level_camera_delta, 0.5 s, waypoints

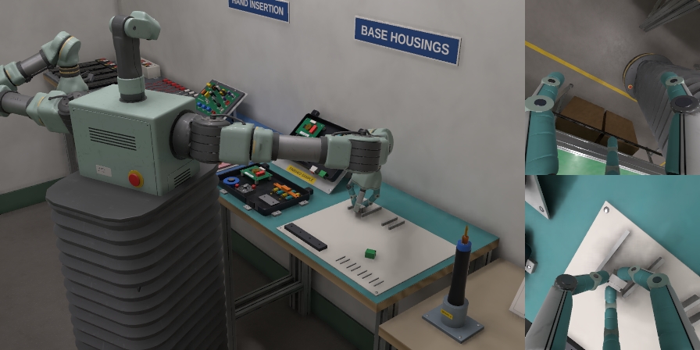R 283 904 1644, -16 97 19, 65 25 -72, 18, tips 0 -14 144, 17 7 145, -17 7 145. L -608 670 1814, 0 100 0, 100 0 9, 142, tips 0 82 147, 71 -41 147, -71 -41 147. Base. Camera 1711, -1 44 90, 100 2 0

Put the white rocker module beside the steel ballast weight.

R479500491501568500485t500502499i491498497m509498497 L500500500 B500500500
